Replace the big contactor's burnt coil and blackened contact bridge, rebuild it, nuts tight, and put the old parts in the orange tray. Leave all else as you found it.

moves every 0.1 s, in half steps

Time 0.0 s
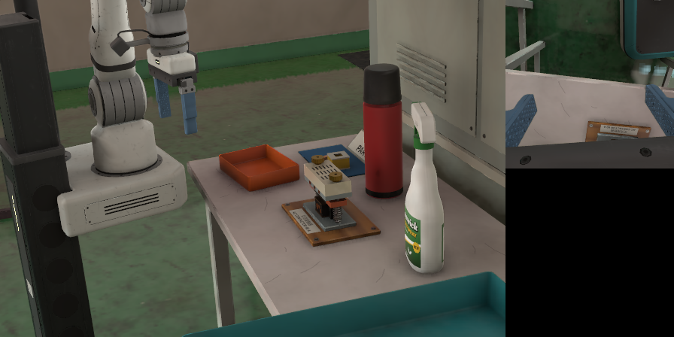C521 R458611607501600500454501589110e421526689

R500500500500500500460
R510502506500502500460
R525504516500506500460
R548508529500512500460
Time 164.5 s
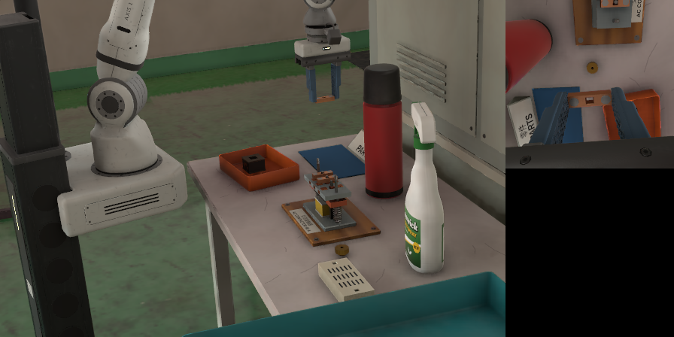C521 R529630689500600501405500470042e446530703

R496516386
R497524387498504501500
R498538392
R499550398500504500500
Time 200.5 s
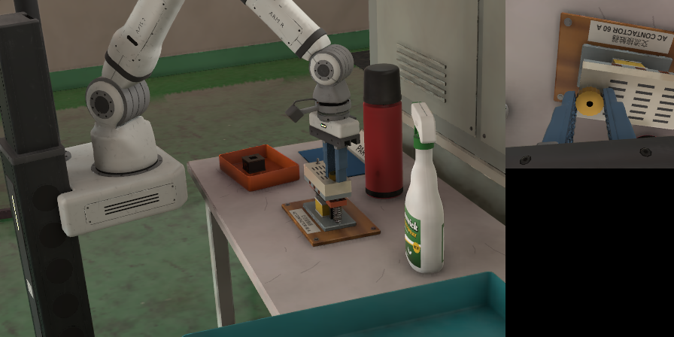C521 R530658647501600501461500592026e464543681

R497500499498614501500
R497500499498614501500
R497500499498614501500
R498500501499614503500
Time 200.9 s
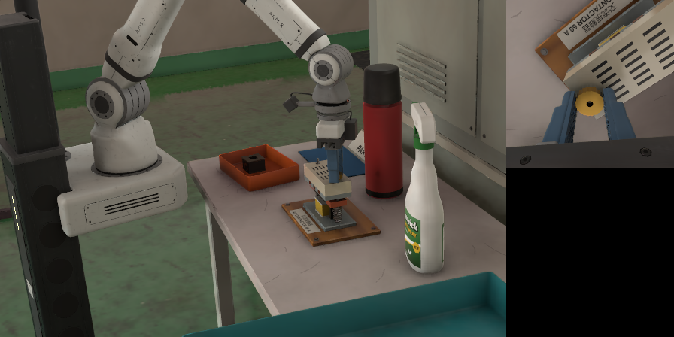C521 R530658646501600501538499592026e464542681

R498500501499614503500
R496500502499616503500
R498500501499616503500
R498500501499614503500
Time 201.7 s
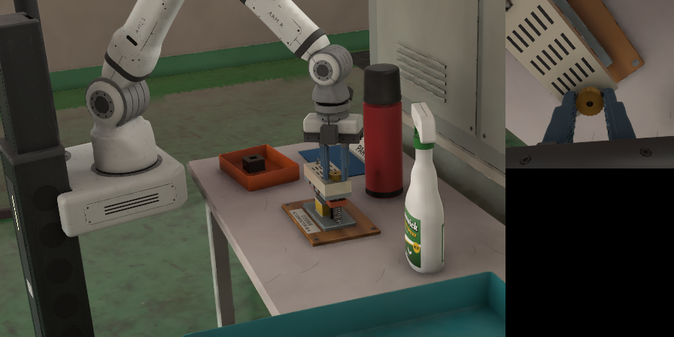C521 R530658646501600500591499458026e464542681

R498500501499614503500
R498500501501614502500
R498500501501614502500
R498500501501616502500
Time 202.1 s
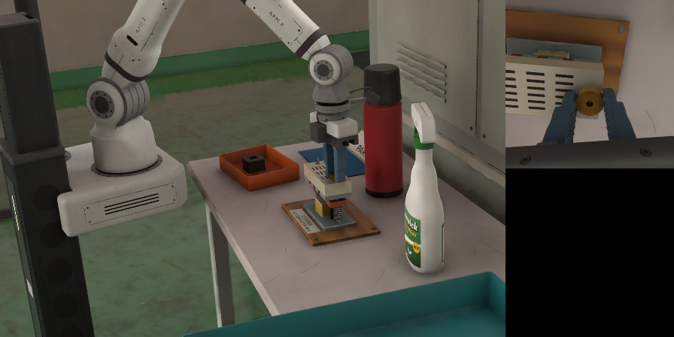C521 R530658646500600500533500406026e464542681

R498500501500616500500
R498500501500608500500
R500500500500570500500
hold
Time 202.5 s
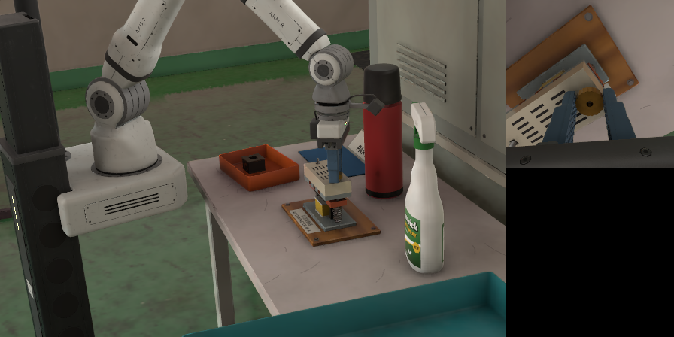C521 R530658647500600500473500404026e464542681

R500500500500506500500
hold
hold
R500500500500480500510
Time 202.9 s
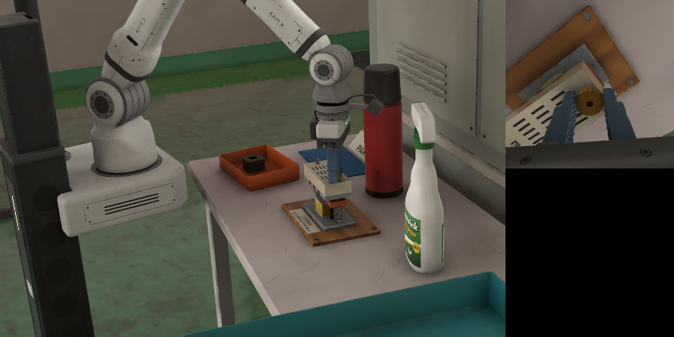C521 R530658647500600500473500404026e464543681

R500500500500456500507
R500500500501424502500
R500500500501398502500
R500500500502384499500
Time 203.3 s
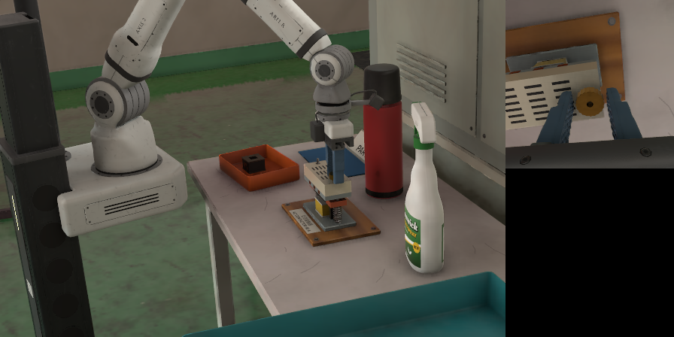C521 R530659647500600500530500405033e465543681

R500500500502380499500
R500498500500380500500
R500500500500380500500
R500500500500380500500
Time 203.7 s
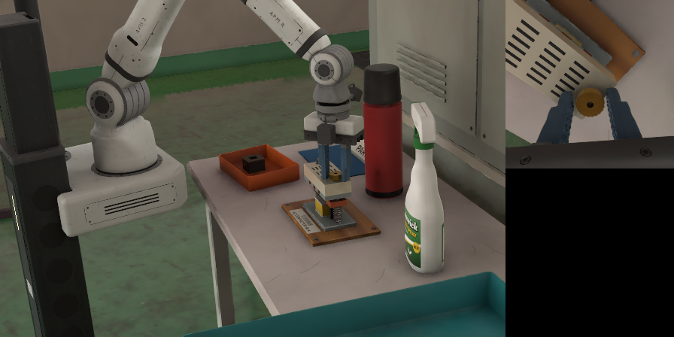C521 R530659647500600500591500458033e464543681

R497500499503380501500
R500498500501380502500
R500500500500380500500
R500500500500380500500
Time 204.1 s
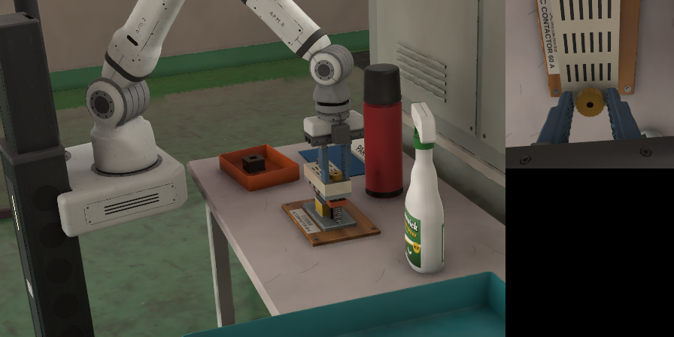C521 R530659647500600500592500540033e464543681

R500500500503382501500
R500500500503382501500
R500500500500380500500
R500498500500380500500
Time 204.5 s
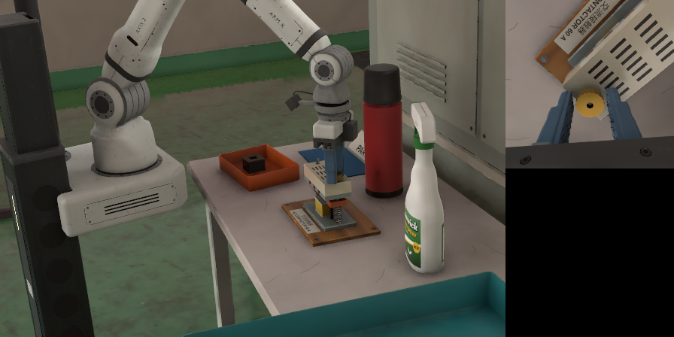C521 R530658647500600500532500595033e464543681

R500498500500380500500
R500500500500380500500
R500500500500380500500
R500500500501380502500
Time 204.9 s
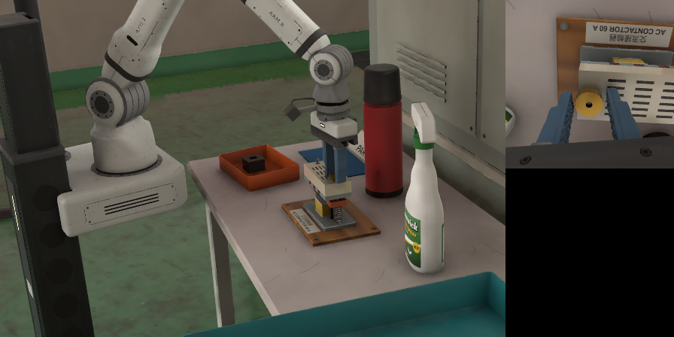C521 R530658647500600500451500587033e464542681

R500500500501380502500
R500500500502382499500
R498498501502382499500
R500500500500380500500
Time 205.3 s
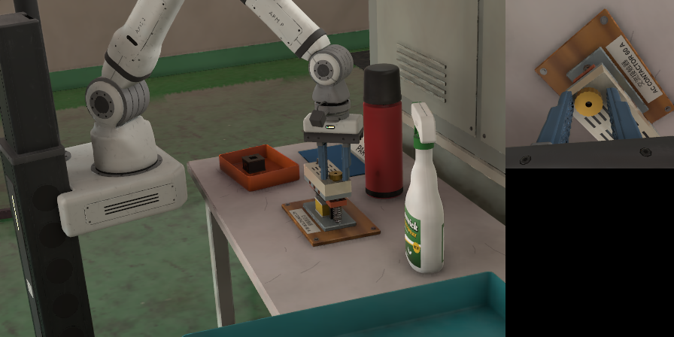C521 R529658647500600500403500522033e464542681

R500500500500380500500
R500500500500380500500
R499500498500388500500
R500500500500426500500
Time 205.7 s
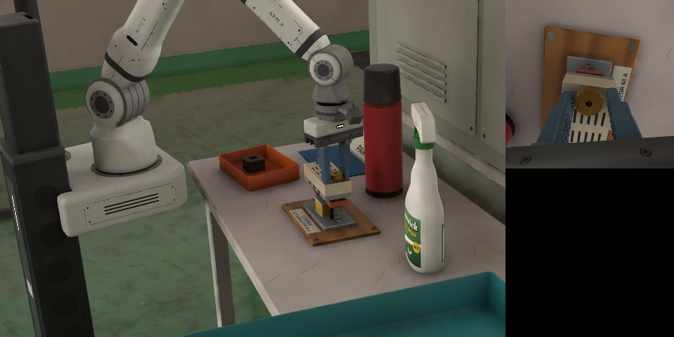C521 R530658646500600500416500446033e464542681

hold
hold
hold
R500500500500500500485
hold
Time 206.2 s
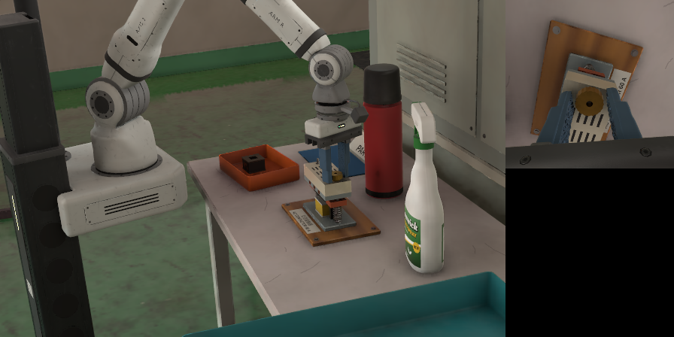C521 R530658647500600500419500441029e464542681

hold
hold
hold
hold
R500500500500524500500
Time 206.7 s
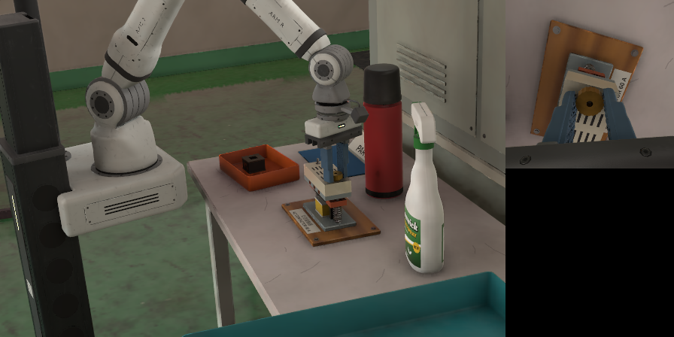C521 R530658647500600500419500442026e464542681

R500500500500564500500
R500500500500598500500
R499500498500610500500
R499500498500612500500
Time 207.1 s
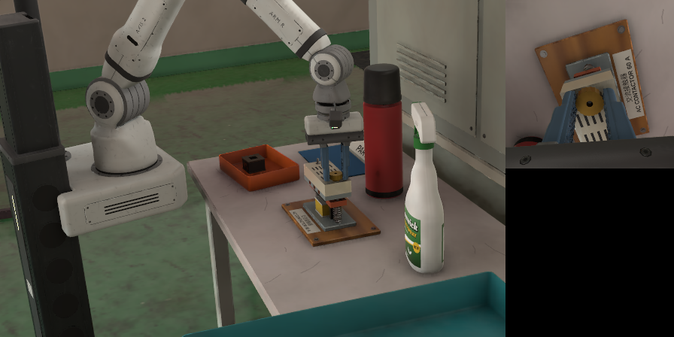C521 R530658647500600500400500504026e464543681

R499500498500610500500
R497500499500610500500
R497500499498612501500
R497500499498612501500
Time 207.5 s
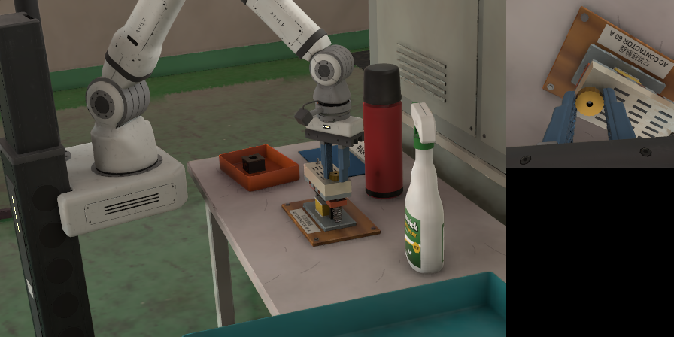C521 R530659647500600500432500573026e464543681

R497500499498612501500
R497500499498612501500
R497500499498612501500
R497500499498612501500
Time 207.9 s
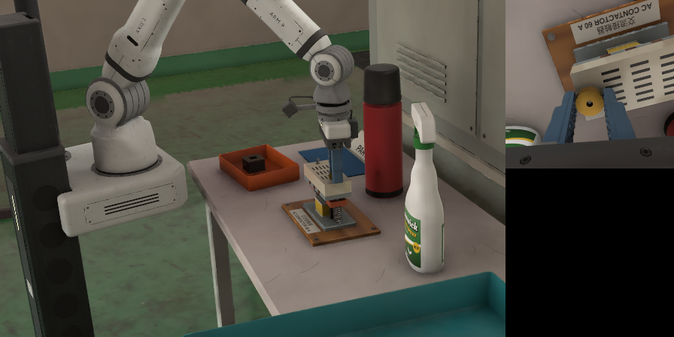C521 R530659647500600501503499600026e465543680

R496500500498610501500
R496500502498610501500
R496500502498612501500
R496500502498612501500
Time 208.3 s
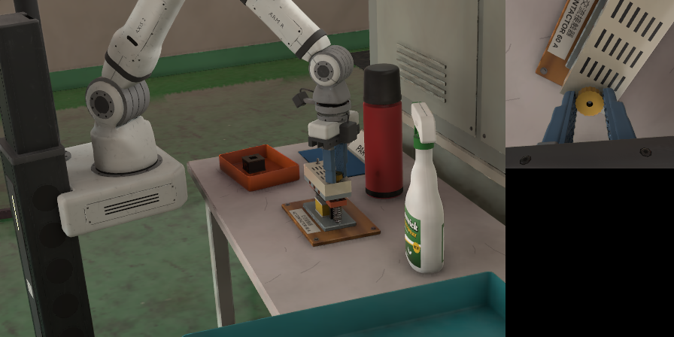C521 R530659646501600501573499569026e464543680

R496500502498612501500
R496500502499612503500
R496500502499612503500
R496500502499610503500
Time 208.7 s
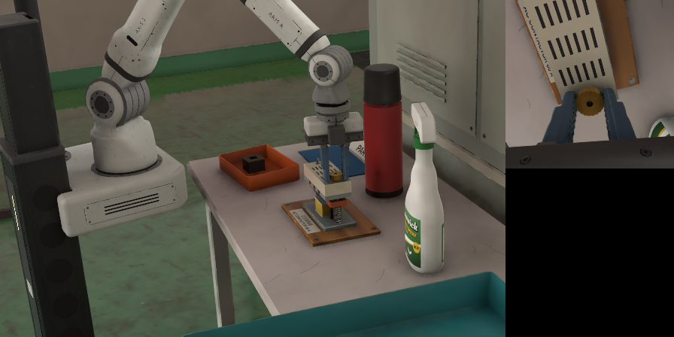C521 R530659646501600500600499498026e464543680

R498500501499610503500
R498500501499612503500
R499500503499612503500
R499500503499612503500
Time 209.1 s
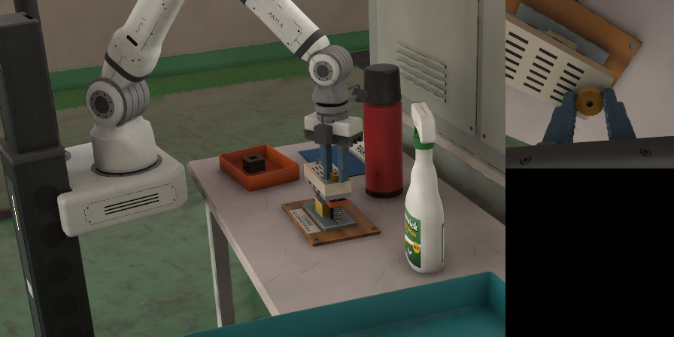C521 R530659646501600500570499428026e464542681

R499500503501610502500
R499500503501610502500
R498500501501612502500
R500500500500588500500
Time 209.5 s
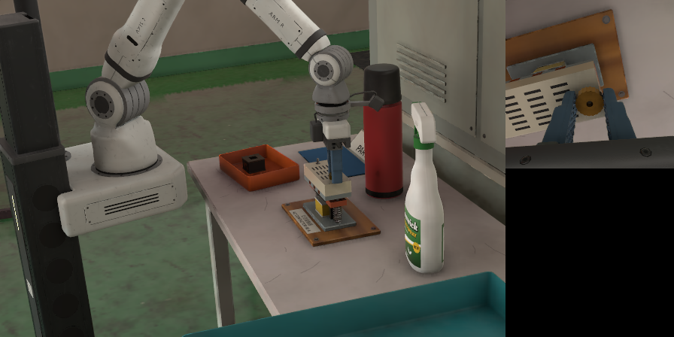C521 R530659646500600500500500400026e464543681

R500500500500546500500
R500500500500514500500
hold
hold
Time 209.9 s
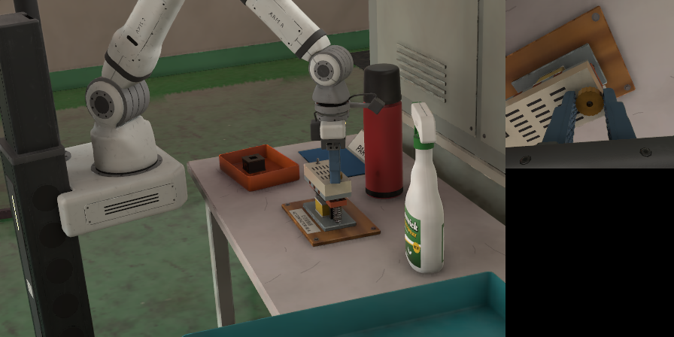C521 R530659647500600500488500401026e464543681

R500500500500480500510
R500500500501456502507
R500500500501424502500
R500500500502398499500
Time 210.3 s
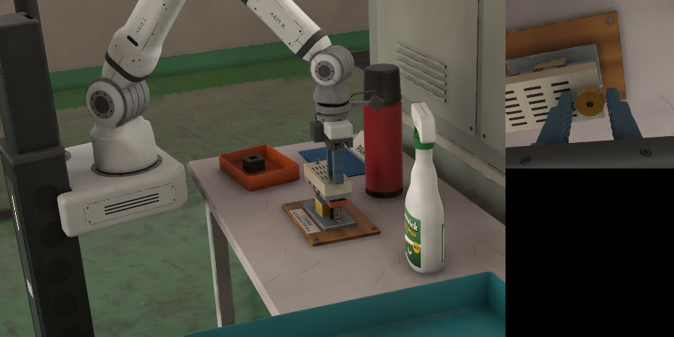C521 R530659647500600500526500403033e465543681

R500500500502384499500
R500498500500382500500
R500500500500380500500
R500500500500380500500
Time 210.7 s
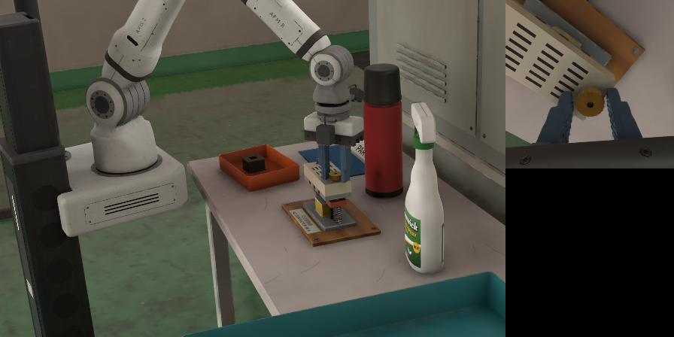C521 R530659647500600500589500454033e465543681

R498500501501380502500
R500498500501380502500
R500498500503380501500
R500500500502382499500
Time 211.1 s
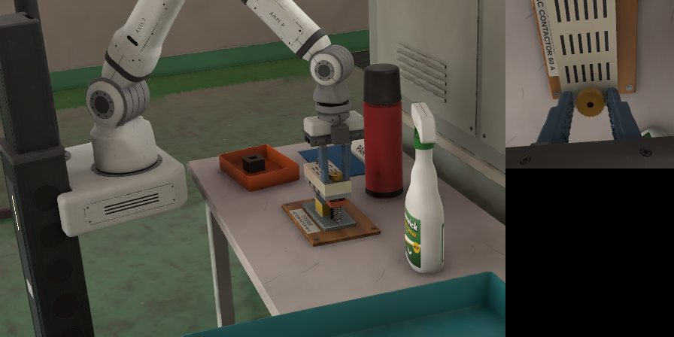C521 R530659647500600500594500535033e465543681

R500500500502382499500
R500500500500380500500
R500500500500380500500
R500500500500380500500
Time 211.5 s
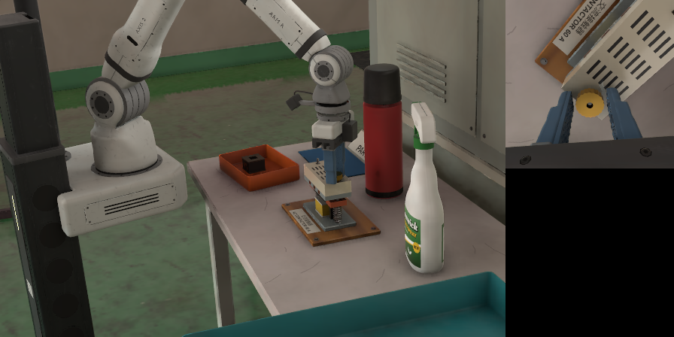C521 R530659647500600500537500593033e464543681

R500498500501380502500
R500498500501380502500
R500500500500380500500
R500500500502380499500
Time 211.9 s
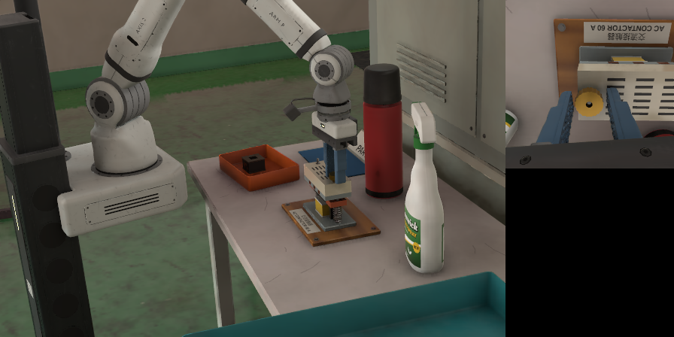C521 R530659647500600500455500589033e465543681

R500500500502380499500
R500500500500382500500
R500500500500382500500
R500498500500380500500
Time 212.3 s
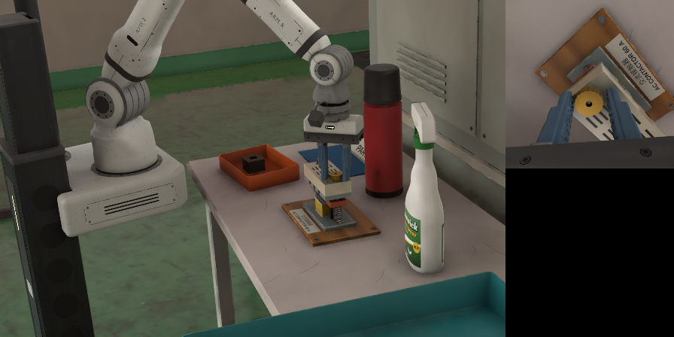C521 R530659647500600500404500527033e464543681

R499498498500380500500
R500500500500380500500
R498500501501380502500
R500500500501388502500
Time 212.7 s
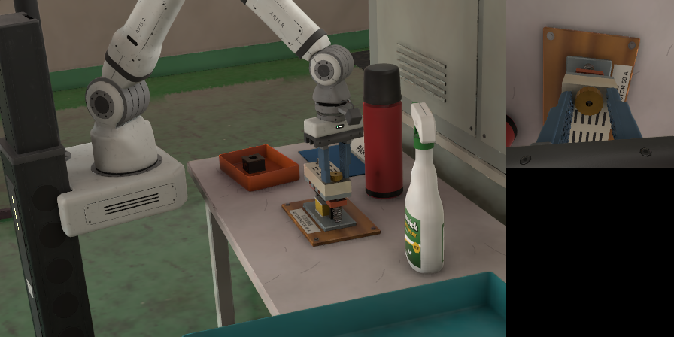C521 R529659647500600500416500446033e465543681

R500498500502428499500
R500500500502470499500
hold
R500500500
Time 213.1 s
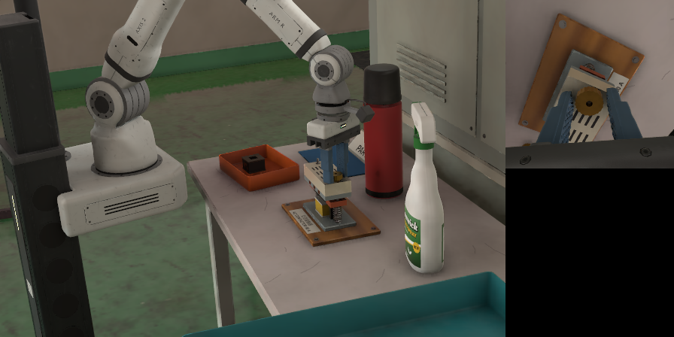C521 R530659647500600500430500429033e465543681

R500498500500500500485
hold
hold
hold
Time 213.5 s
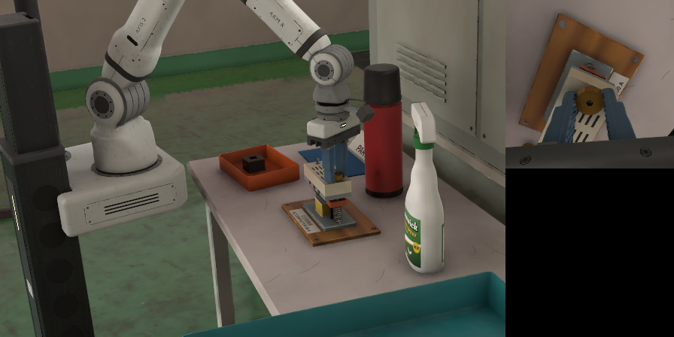C521 R530658647500600500430500429026e464543681

hold
hold
R500500500500508500500
R500500500500546500490
R500500500498586501500
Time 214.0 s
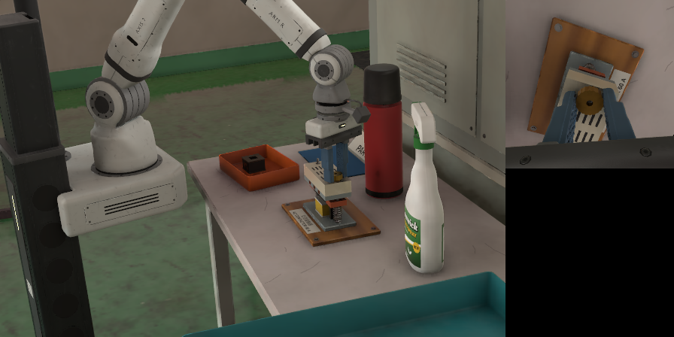C521 R530658647500600501417500444026e464543681

R500500500498610501500
R499500498498614501500
R499500498498614501500
R499500498498614501500
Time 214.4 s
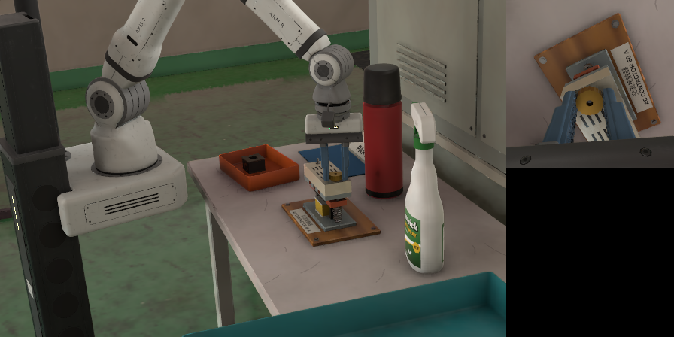C521 R530658647501600501402500520026e464543680

R497500499498614501500
R497500499496614502500
R497500499496616502500
R497500499498616501500
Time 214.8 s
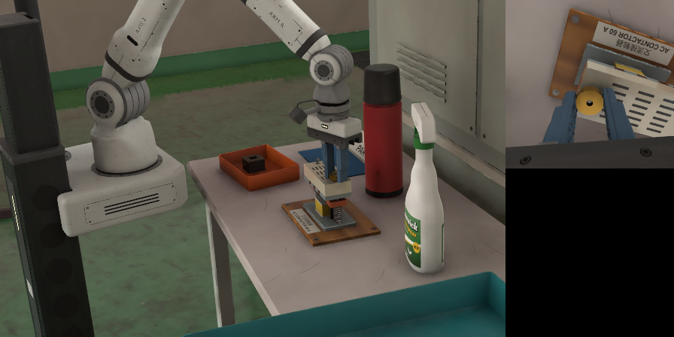C521 R530658647501600500447500585026e464543681

R497500499498614501500
R497500499498614501500
R496500500498614501500
R496500500499616503500
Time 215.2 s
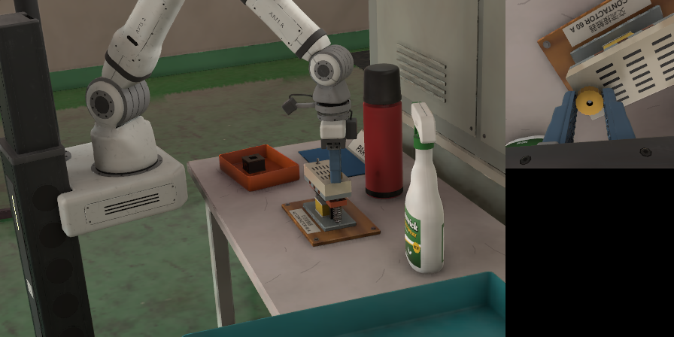C521 R530658646501600500514500599026e464543681

R496502502499616503500
R496502502499614503500
R496502502499614503500
R496502502499614503500
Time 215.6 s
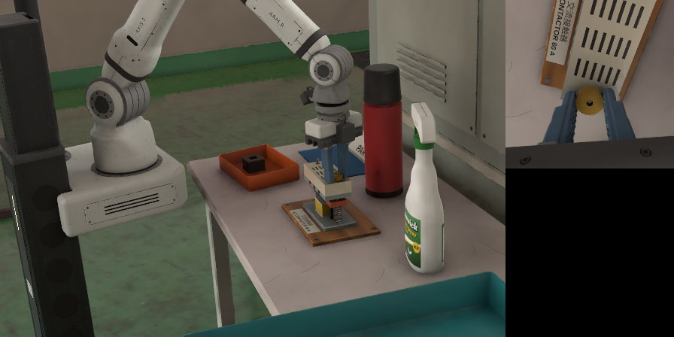C521 R530658646501600500586499550026e464543681

R496502502499614503500
R496502502499614503500
R496502502499616503500
R499502503499616503500
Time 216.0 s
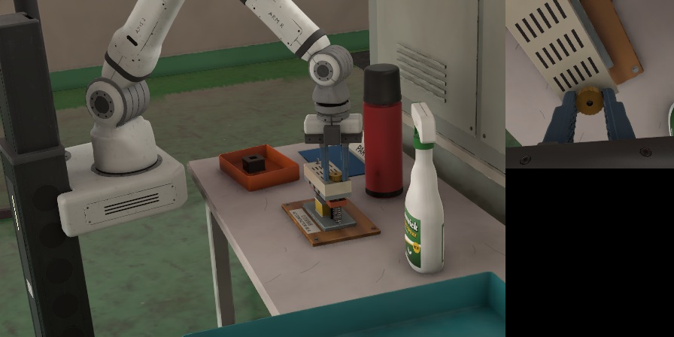C521 R530659646501600500596499472026e464543681

R499502503499614503500
R499502503499614503500
R499502503501614502500
R499502503501616502500
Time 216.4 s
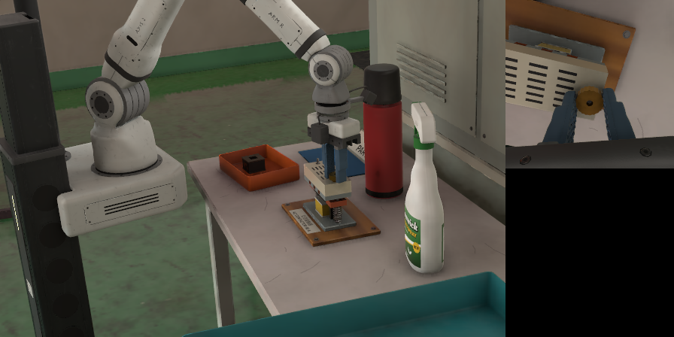C521 R530659646501600500547500412026e464543681

R499502503500616500500
R501502502500608500500
R500502500501570502500
hold
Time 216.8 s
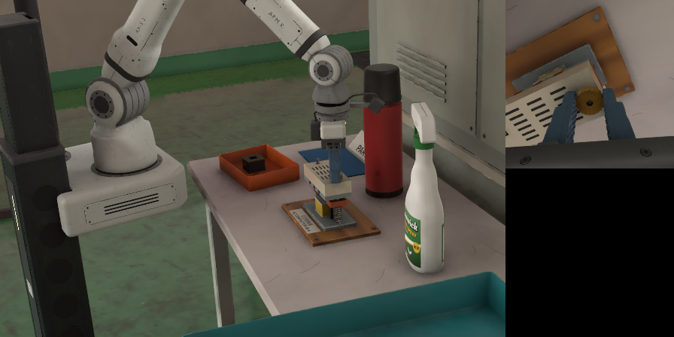C521 R530659647500600500488500401026e464543681

hold
R500502500500500500500
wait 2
R500502500500480500510
R500502500500458500508
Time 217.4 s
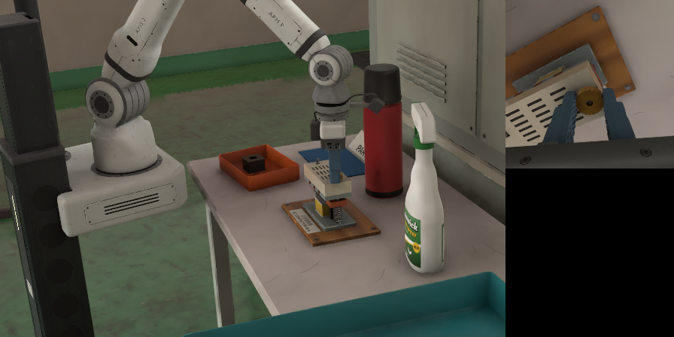C521 R530659647500600500491500400026e464543681

R500502500501428502500
R500500500501408502500
R500498500500398500500
R500498500502396499500
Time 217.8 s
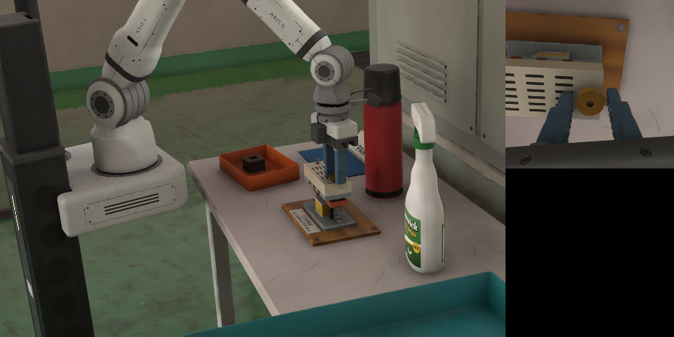C521 R530659647500600500547500412034e465543681

R500500500502396499500
R500500500500396500500
R500500500500396500500
R500498500500396500500
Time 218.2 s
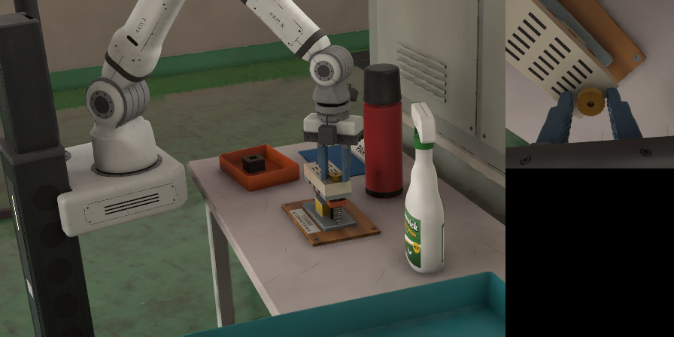C521 R529659647500600500594500466034e465543681

R500500500501396502500
R500500500500396500500
R500500500502396499500
R500498500502396499500
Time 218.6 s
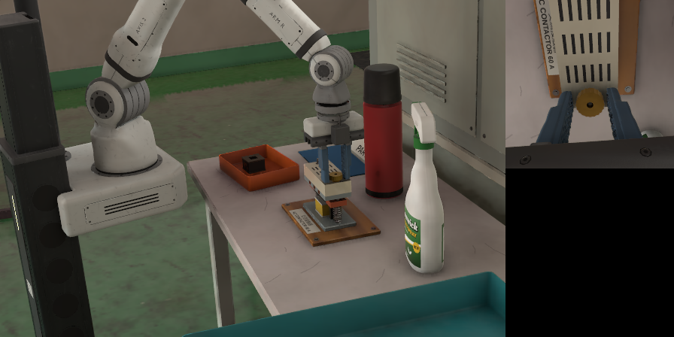C521 R530659647500600500593500537034e464543681

R500498500501396502500
R500500500500402500500
R500500500500436500500
R499500498500474500500
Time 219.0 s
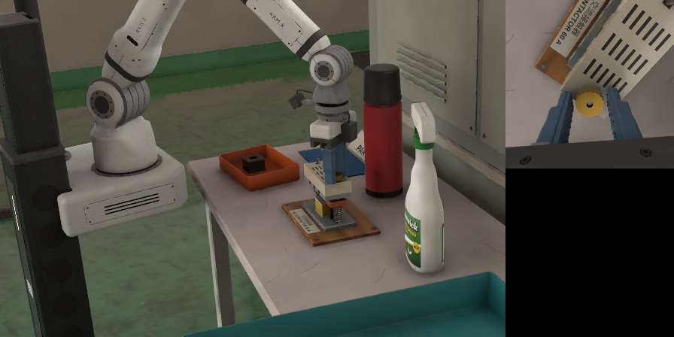C521 R530659647500600500553500585034e464543681

hold
R500500500
R500500500500500500485
hold
hold
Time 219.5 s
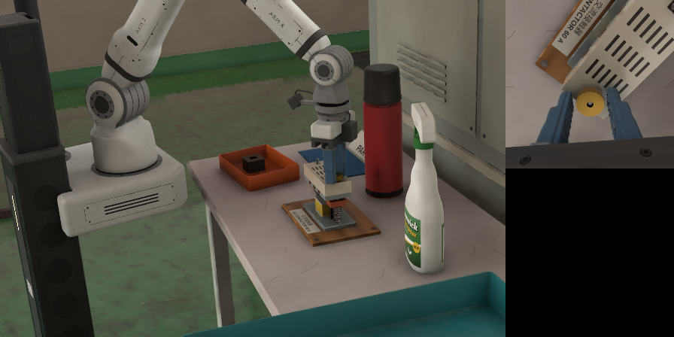C521 R530659646500600500551500586034e465543681

hold
hold
hold
R498500501500508500500
